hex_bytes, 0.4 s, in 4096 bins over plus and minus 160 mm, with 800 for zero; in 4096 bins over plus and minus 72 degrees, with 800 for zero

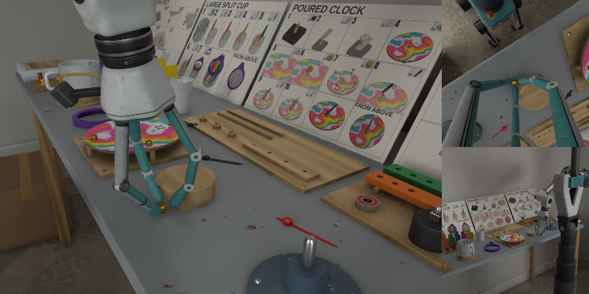R -82 264 428, 9 98 17, 46 -19 87, 16, tips 0 -15 199, 12 8 200, -13 7 200. Camera 284, 0 39 92, 100 0 0

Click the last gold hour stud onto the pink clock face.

8047F3814800800800E87800800800800800800800800800
